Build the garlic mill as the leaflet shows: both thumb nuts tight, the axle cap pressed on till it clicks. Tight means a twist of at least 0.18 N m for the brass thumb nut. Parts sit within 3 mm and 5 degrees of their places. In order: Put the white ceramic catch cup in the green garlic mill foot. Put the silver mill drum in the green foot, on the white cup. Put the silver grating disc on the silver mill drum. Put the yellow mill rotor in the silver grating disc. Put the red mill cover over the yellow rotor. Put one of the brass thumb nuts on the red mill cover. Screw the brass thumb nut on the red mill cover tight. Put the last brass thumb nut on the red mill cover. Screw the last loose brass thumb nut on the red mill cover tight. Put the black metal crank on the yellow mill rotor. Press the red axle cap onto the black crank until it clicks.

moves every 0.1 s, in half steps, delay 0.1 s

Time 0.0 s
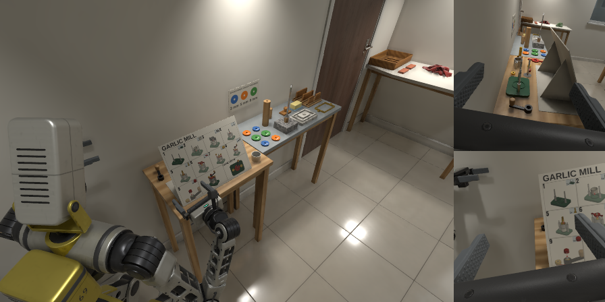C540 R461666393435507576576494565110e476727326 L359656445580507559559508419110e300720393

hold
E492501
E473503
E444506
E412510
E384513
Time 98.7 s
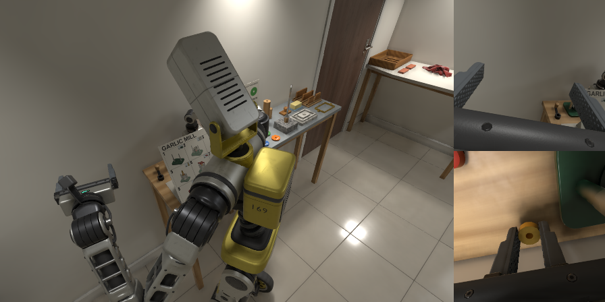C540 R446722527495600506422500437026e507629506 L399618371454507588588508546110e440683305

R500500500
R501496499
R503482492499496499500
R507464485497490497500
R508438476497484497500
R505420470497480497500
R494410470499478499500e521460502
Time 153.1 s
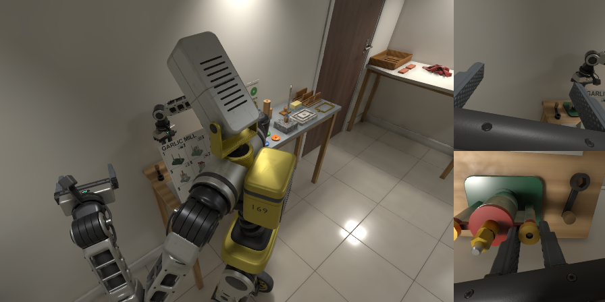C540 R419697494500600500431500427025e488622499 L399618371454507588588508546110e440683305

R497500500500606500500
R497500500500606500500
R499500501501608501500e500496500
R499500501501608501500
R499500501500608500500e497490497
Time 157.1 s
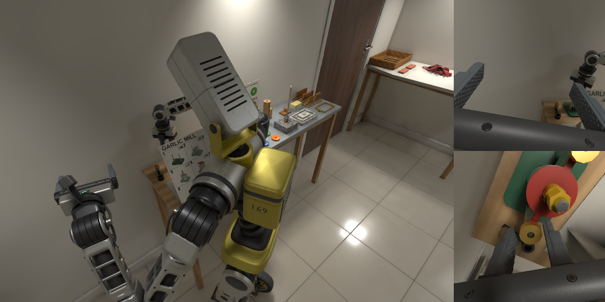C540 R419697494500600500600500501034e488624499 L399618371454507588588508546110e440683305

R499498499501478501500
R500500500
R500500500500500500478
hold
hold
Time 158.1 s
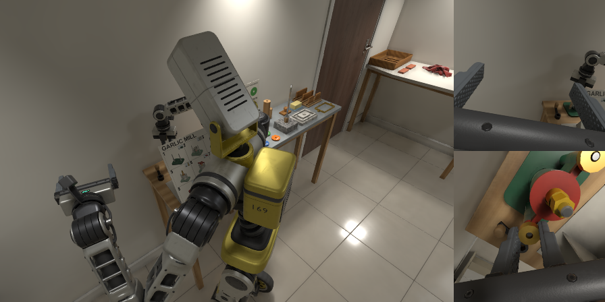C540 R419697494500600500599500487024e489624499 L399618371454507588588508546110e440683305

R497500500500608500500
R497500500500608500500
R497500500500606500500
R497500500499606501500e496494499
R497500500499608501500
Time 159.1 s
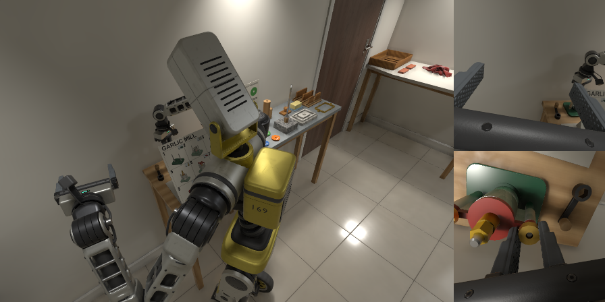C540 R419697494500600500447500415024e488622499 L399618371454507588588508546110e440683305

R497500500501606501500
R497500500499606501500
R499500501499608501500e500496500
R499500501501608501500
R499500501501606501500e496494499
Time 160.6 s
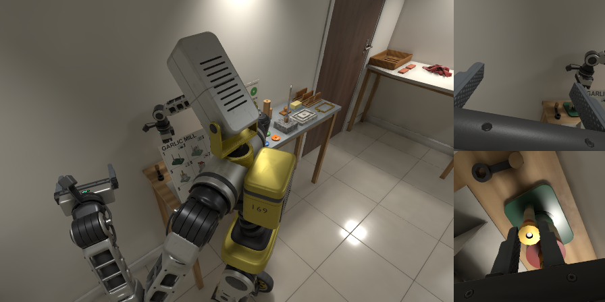C540 R419697494500600500461500592038e487619498 L399618371454507588588508546110e440683305

hold
hold
R500500500500492500500
R500500500500456500500e500500500
R500502500500416500500
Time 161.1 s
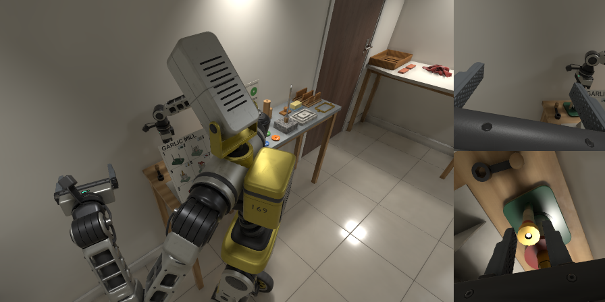C540 R419698494500600500448500586034e487619498 L399618371454507588588508546110e440683305

R501500499500398500500
R501500499501394499500e500502500
R500500500500394500500
R497500500500394500500
R500500500500394500500e501506501
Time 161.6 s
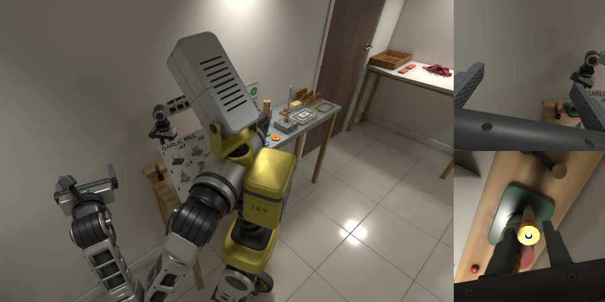C540 R419698494500600500400500504034e488621498 L399618371454507588588508546110e440683305

R500500500500394500500
R501500501501396499500e500504500
R501500501501396499500
R499498499500394500500e500500500
R500500500500394500500
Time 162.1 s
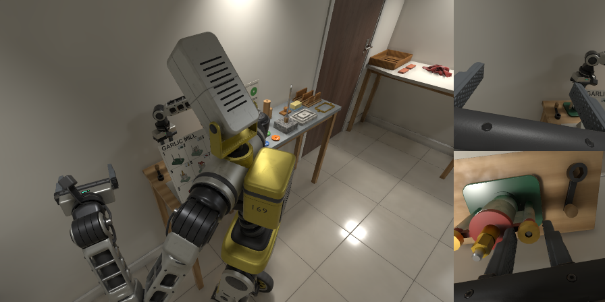C540 R419697494500600500443500418034e488622499 L399618371454507588588508546110e440682305

R500500500500394500500
R500502500500394500500e500504500
R500500500500394500500
R500498500501394499500
R501500501501394499500e500504500
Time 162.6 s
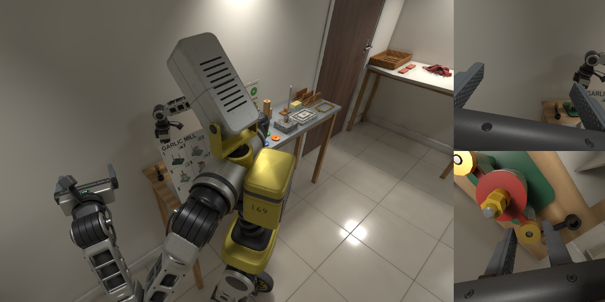C540 R419697494500600500539500408034e488623499 L399618371454507588588508546110e440683305

R500502500500394500500
R499500499500396500500e500502500
R500500500500396500500
R500500500500394500500e500502500
R501500501500402500500
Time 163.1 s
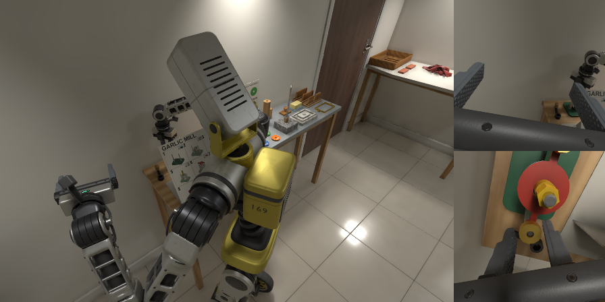C540 R419698494500600500599500483034e488624499 L399618371454507588588508546110e440683305

R500498500500438500500
R500500500500478500500
hold
R500500500500500500478
hold
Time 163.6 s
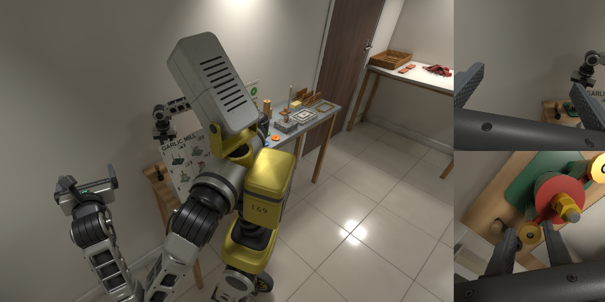C540 R419697494500600500599500511029e489624499 L399618371454507588588508546110e440683305

hold
hold
R499500499500508500500
R499500499500546500500e499496499
R499500499501584501500
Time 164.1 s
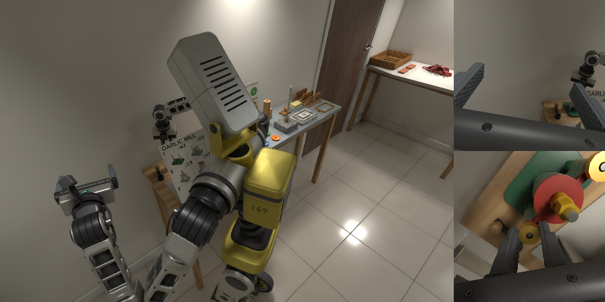C540 R419697494500600500600500504026e489624499 L399618371454507588588508546110e440683305

R497500500501602501500e499492499
R497500500499606501500
R497500500499606501500
R497500500500606500500e501494499
R497500500501606501500
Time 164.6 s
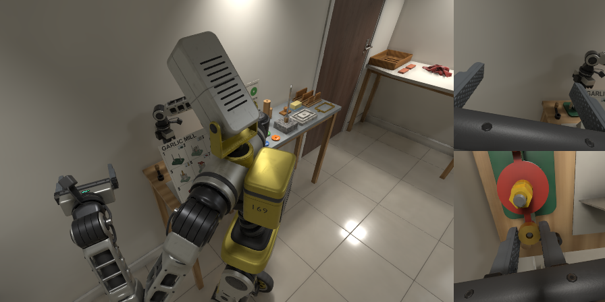C540 R419697494500600500560500420026e488623499 L399618371454507588588508546110e440683305

R497500500501606501500
R497500500500606503500e500494500
R497500500500606503500
R496500501500606500500
R496500501500606500500e497494497
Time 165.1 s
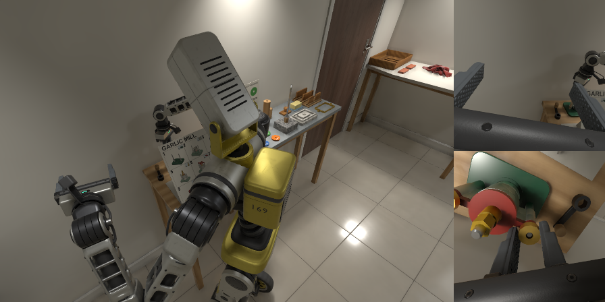C540 R419697494500600500456500410026e488622499 L399618371454507588588508546110e440683305

R496500501501606501500
R496500501501606501500
R497500503501606501500e499492499
R497500503501606501500
R497500503501606501500
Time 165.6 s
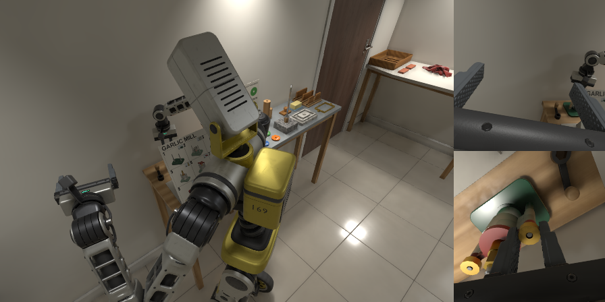C540 R419698494500600500401500489026e488620498 L399618371454507588588508546110e440683305

R497500503500608500500e497490497
R499500501500608500500
R499500501501606501500
R499500501500606500500
R499500501500598500500e497492497
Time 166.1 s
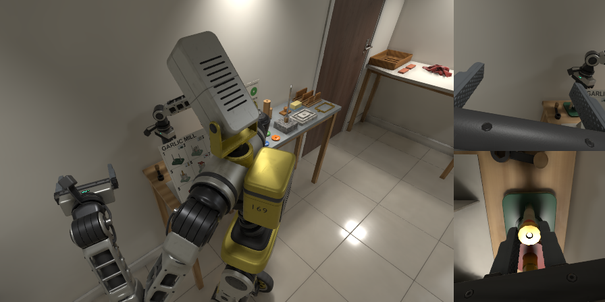C540 R419698494500600499438501578026e487619498 L399618371454507588588508546110e440683305

R499500501501560501500
R499500501500522500500
hold
hold
R499500501500498500514
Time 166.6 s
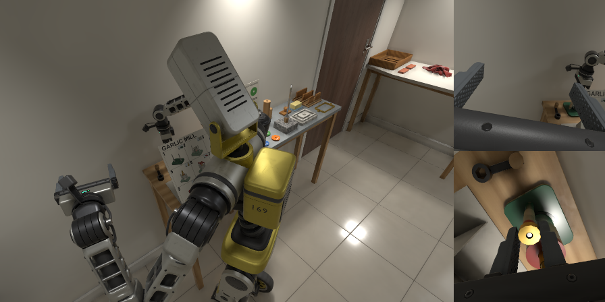C540 R419698494500600500461500592026e487618498 L399618371454507588588508546110e440683305

R499500501501498501508
hold
R501500501500500500500
R501500501500494500500
R500500500500456500500
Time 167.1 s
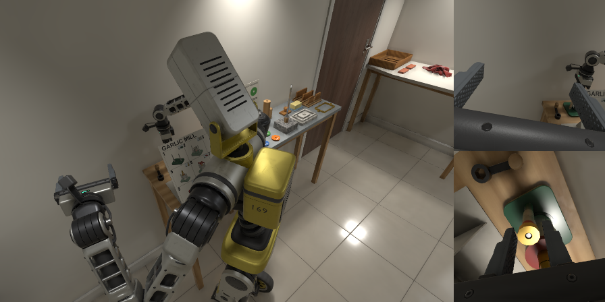C540 R419697494499600500461500592034e487618498 L399618371454507588588508546110e440683305

R501502499500416500500
R501500499501398499500e500502500
R500500500501394499500
R499500499500394500500
R500502500500394500500
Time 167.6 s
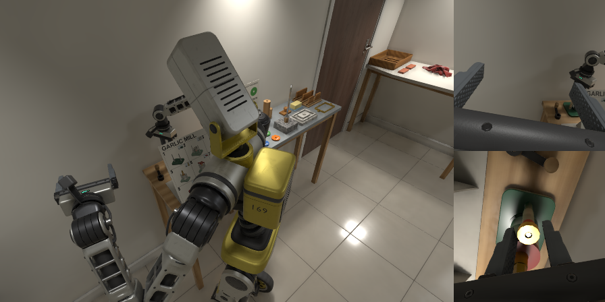C540 R419698494500600500403500524034e488620498 L399618371454507588588508546110e440683305

R500500500500394500500e500500500
R500500500500394500500
R500500500500394500500
R501500501501394499500
R501500501501394499500e500504500
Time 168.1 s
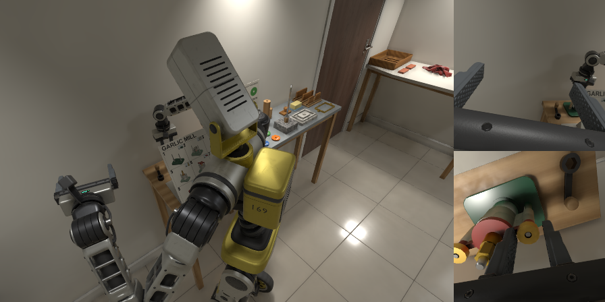C540 R419698494500600500421500438034e488621499 L399618371454507588588508546110e440683305

R500500500500396500500
R500500500500396500500e500500500
R500500500500394500500
R499500499500394500500
R500500500501394499500e503502500
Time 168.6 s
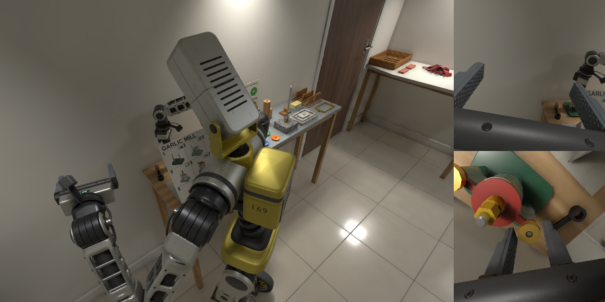C540 R419698494500600500519500402034e488623499 L399618371454507588588508546110e440683305

R500500500501394499500
R500500500500394500500
R500502500500394500500e503500500
R500500500500394500500
R499498499500394500500
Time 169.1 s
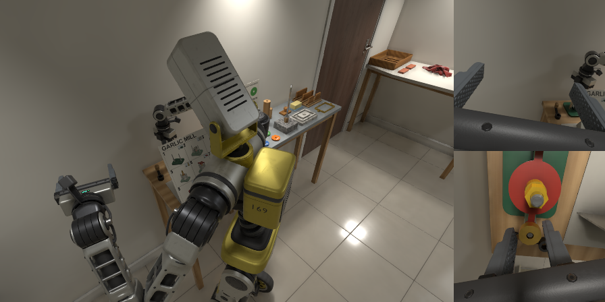C540 R419698494500600500593500464034e488624499 L399618371454507588588508546110e440683305

R500500500500402500500
R501502501500440500500
R500500500500480500500
hold
R500500500500500500478
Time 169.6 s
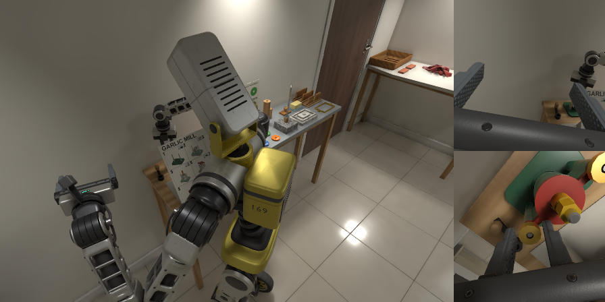C540 R419698494500600500599500510034e489625499 L399618371454507588588508546110e440683305

R500500500
hold
hold
R497500500500508500500e500490497
R497500500500544500500
R497500500500584500500
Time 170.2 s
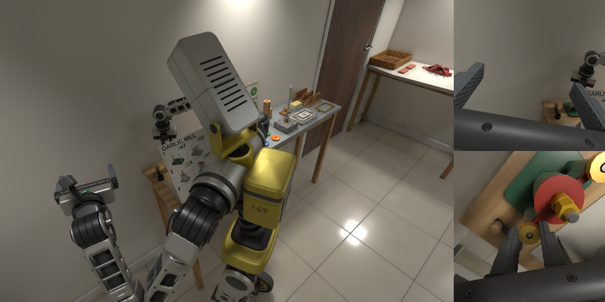C540 R419698494500600500600500504025e488624499 L399618371454507588588508546110e440683305

R497500500500602500500
R497500500500606500500e501494499
R497500500500608500500
R497500500500608500500
R497500500501608501500e499492499
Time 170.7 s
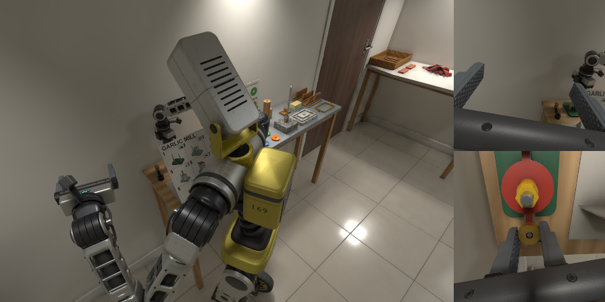C540 R419698494500600500568500427025e488623499 L399618371454507588588508546110e440683305

R497500500501608501500
R497500500500606500500
R497500500499606501500e496496499
R497500500500606503500
R497500500501608501500
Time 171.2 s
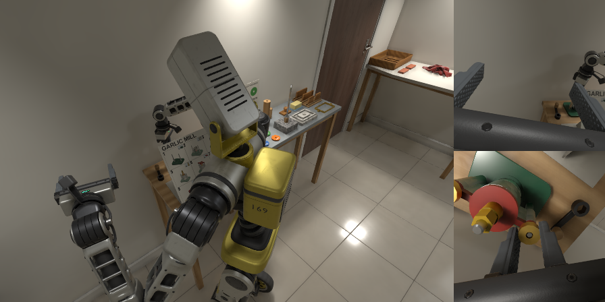C540 R419698494500600500465500406025e488622498 L399618371454507588588508546110e440683305

R497500500500608500500
R499500501500606500500e499494499
R499500501501606501500
R499500501501606501500
R499500501500606500500e497490497
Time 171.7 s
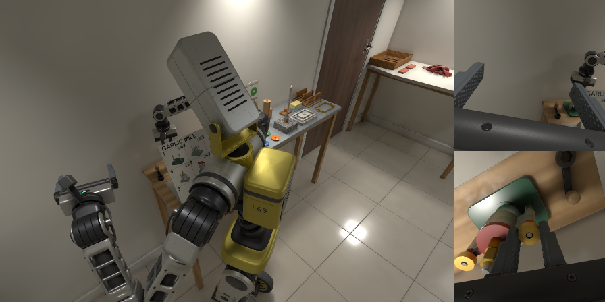C540 R419698494500600500402500479025e488621498 L399618371454507588588508546110e440683305

R499500501499606501500
R499500501500606500500
R499500501501606501500
R499500501501606501500e499492499
R499500501500598500500
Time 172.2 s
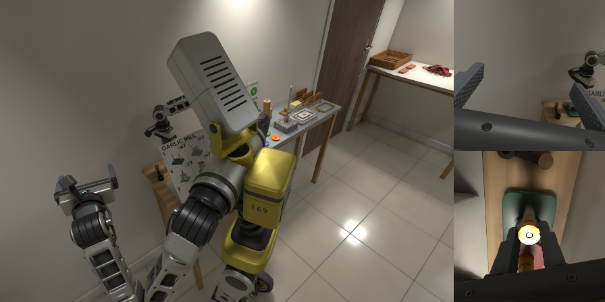C540 R419698494500600500423500564025e487620498 L399618371454507588588508546110e440683305

R499500501500562500500
hold
hold
hold
R499500501500500500514
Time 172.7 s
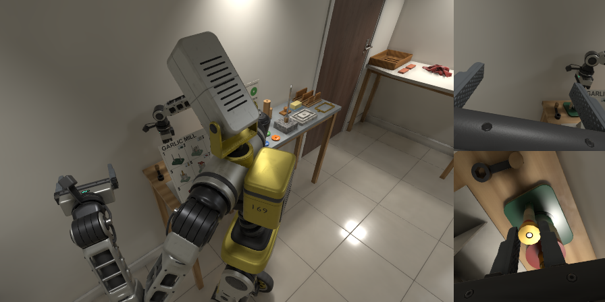C540 R419698494500600500461500592025e487619498 L399618371454507588588508546110e440683305

R499500501500500500509
hold
hold
R501502499500474500500
R501502499500432500500e500500500
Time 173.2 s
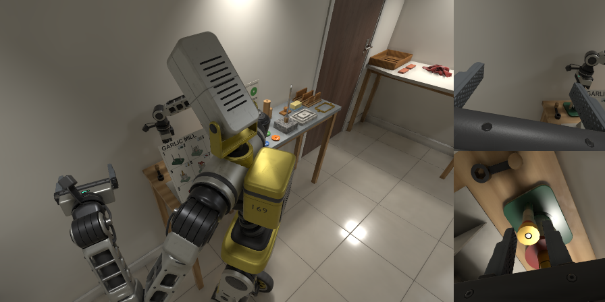C540 R419698494500600500459500591034e487619498 L399618371454507588588508546110e440683305

R500500500500404500500
R500498500500396500500
R500500500500396500500e501504501
R500502500500394500500
R500500500500394500500
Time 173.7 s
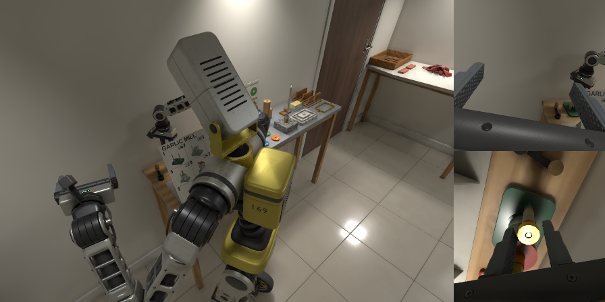C540 R419698494500600500401500514034e487620498 L399618371454507588588508546110e440682305

R500500500500394500500e504504501
R500500500500394500500
R500500500500394500500
R501500501500394500500e497502500
R500500500500394500500
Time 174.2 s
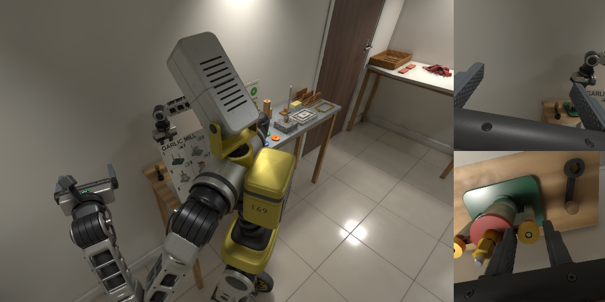C540 R419698494500600500428500431034e488622498 L399618371454507588588508546110e440683305

R499500499501396501500
R500500500500396500500
R501500501501394499500e496500499
R501500501501394499500
R499500499500394500500
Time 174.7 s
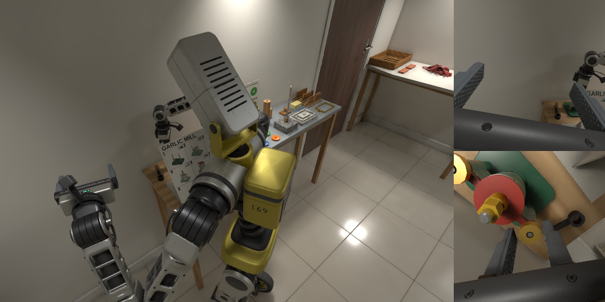C540 R419698494500600500529500404034e488623499 L399618371454507588588508546110e440683305

R500500500500394500500e501506501
R500500500500394500500
R500500500500394500500e503500500
R501502501500394500500
R500500500500394500500
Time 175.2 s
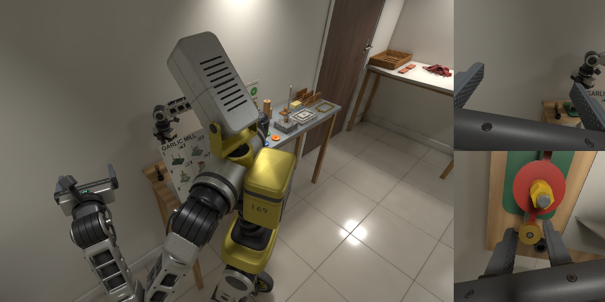C540 R419698494500600500593500464034e488624499 L399618371454507588588508546110e440683305

R500500500500420500500e499500499
R500500500500462500500
hold
hold
R500500500500500500478
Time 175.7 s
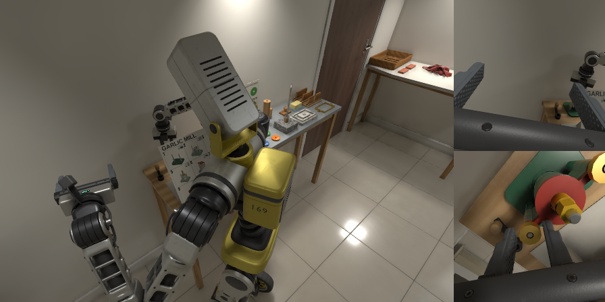C540 R419698494500600500599500510034e488624499 L399618371454507588588508546110e440683305

hold
hold
hold
R497500500500524500500
R497500500500568500500
R497500500501596501500e499494499
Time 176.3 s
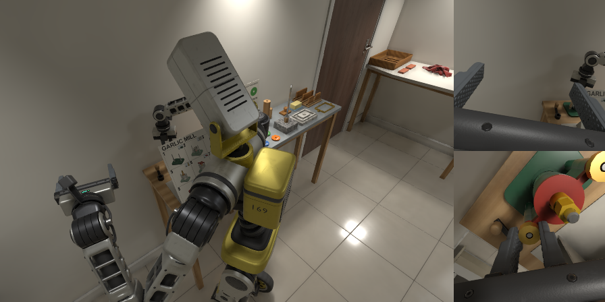C540 R419698494500600500600500497025e488624499 L399618371454507588588508546110e440683305

R497500500500606500500
R497500500500606500500
R497500500500606503500e500494500
R497500500500608503500
R497500500500608500500
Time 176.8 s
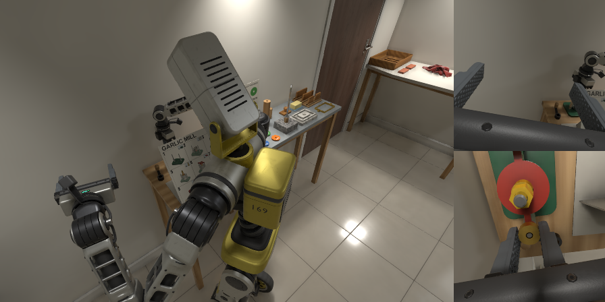C540 R419698494500600500561500421025e488623499 L399618371454507588588508546110e440683305

R497500500500608500500
R499500501500606500500e499494499
R499500501500606500500
R499500501500606500500
R499500501500606500500e499494499
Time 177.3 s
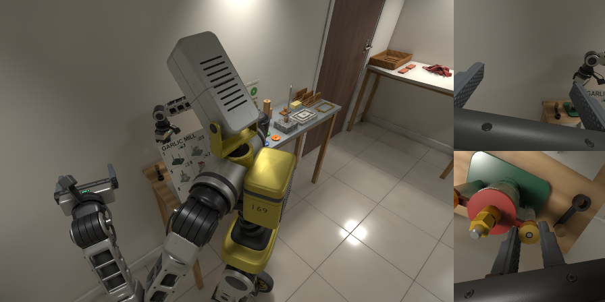C540 R419698494500600500456500410024e488623498 L399618371454507588588508546110e440683305

R499500501501606501500
R499500501501606501500
R499500501500606500500e497490497
R497500500500606500500
R497500500500606500500
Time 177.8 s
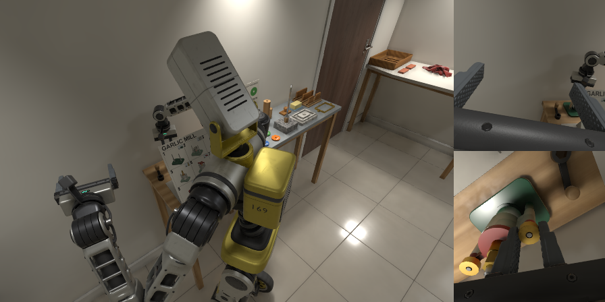C540 R419698494500600500401500489024e487621498 L399618371454507588588508546110e440683305

R497500500500606500500
R499500501500606500500e499494499
R497500500500606500500
R497500500500606500500e497492497
R497500500501582501500
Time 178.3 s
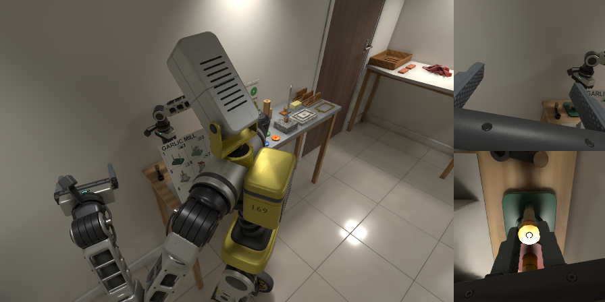C540 R419698494500600500430500571024e487620498 L399618371454507588588508546110e440683305

R497500500501540501500
hold
hold
R497500500501498501515
R497500500501498501510
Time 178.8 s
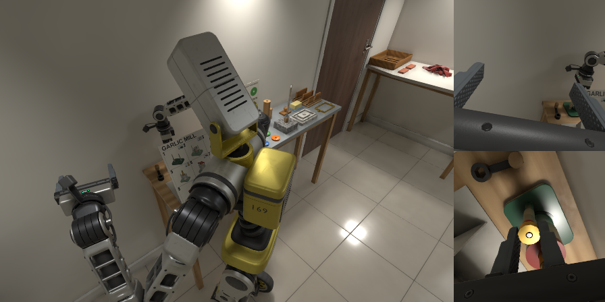C540 R419698494500600500462500592024e487619498 L399618371454507588588508546110e440683305

hold
R501502501500500500500
R501500501500492500500
R500500500500456500500
R500500500500416500500e501504501
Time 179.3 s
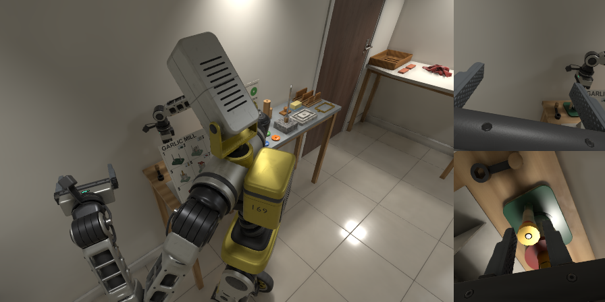C540 R419698494500600500459500591034e487619498 L399618371454507588588508546110e440683305

R500502500500398500500
R500500500500394500500e500500500
R500500500500394500500
R499498499500394500500
R500500500501394499500
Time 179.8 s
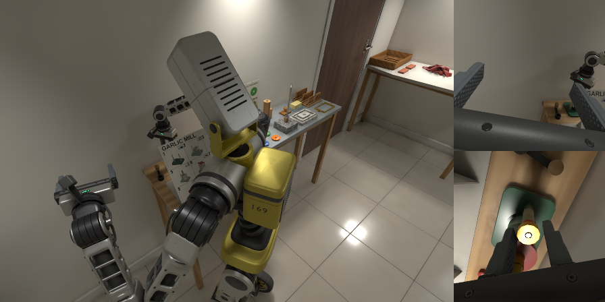C540 R419698494500600500401500514034e488621498 L399618371454507588588508546110e440683305

R501502501500394500500e500500500
R501502501500394500500
R500498500500394500500
R501500499501396499500
R500500500500396500500
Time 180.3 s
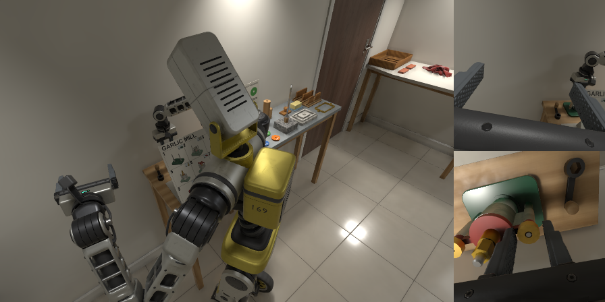C540 R419698494500600500435500424034e488622499 L399618371454507588588508546110e440683305

R500500500500394500500e500500500
R500500500500394500500
R499500499500394500500
R500502500500394500500e500504500
R501500501500394500500
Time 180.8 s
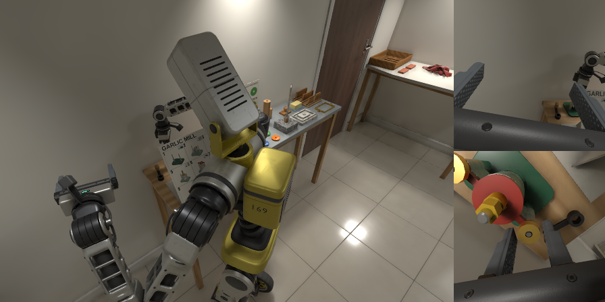C540 R419698494500600500529500404034e488623499 L399618371454507588588508546110e440683305

R500498500501394501500
R500500500501394501500e500498500
R500500500501394499500
R499500501501396499500
R500500500500402500500
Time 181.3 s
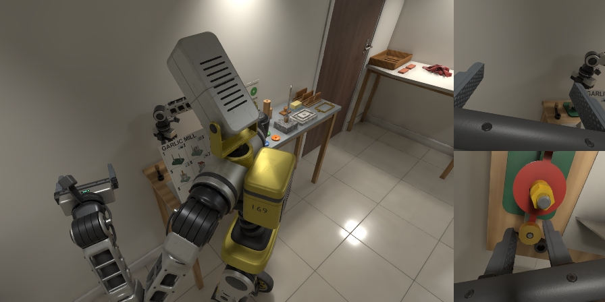C540 R419698494500600500593500464034e488623499 L399618371454507588588508546110e440683305

R500500500500438500500
hold
hold
R500500500500500500494
hold
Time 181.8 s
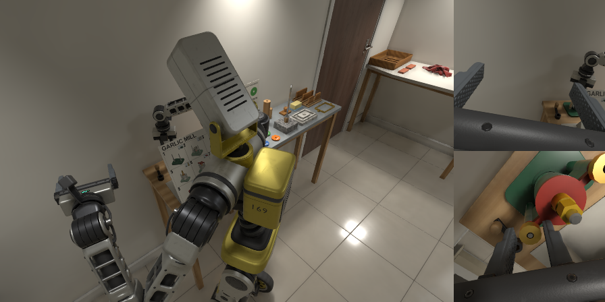C540 R419698494500600500599500510034e488625499 L399618371454507588588508546110e440683305

hold
R500500500500500500494
hold
hold
R497500500500508500500
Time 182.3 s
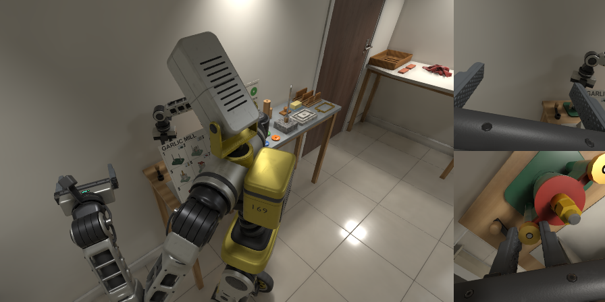C540 R419698494500600500599500511026e489625499 L399618371454507588588508546110e440683305

R497500500500546500494e500496497
R497500500499588501500
R497500500499606501500e500492497
R497500500501610501500
R497500500501610501500
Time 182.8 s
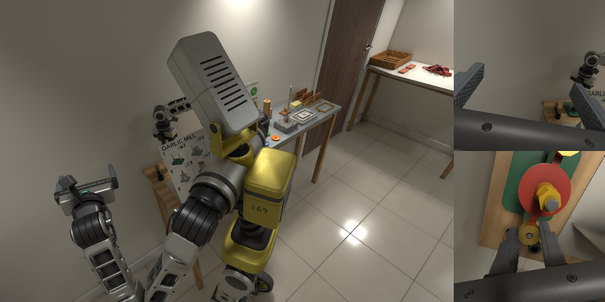C540 R419698494500600499591500458026e488624499 L399618371454507588588508546110e440683305

R497500500500610500500
R497500500499610501500e496494499
R497500500500610503500
R497500500501610501500
R497500500500610500500e499498499
